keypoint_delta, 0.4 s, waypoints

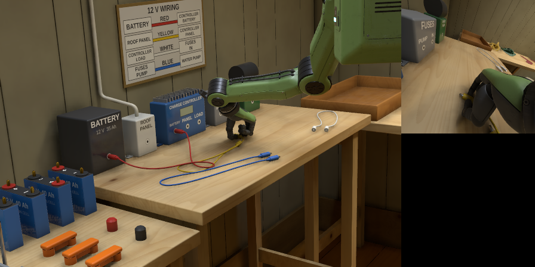R 93 534 1820, -10 97 21, 82 -4 57, 0, tips 18 35 105, 19 56 107, 7 44 67, -10 41 59. Base. Camera 530, -2 27 96, 100 6 0

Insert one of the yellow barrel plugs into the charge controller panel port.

R492466498503500502502500503t502520487i504480486m500500496r500501497 B500500500
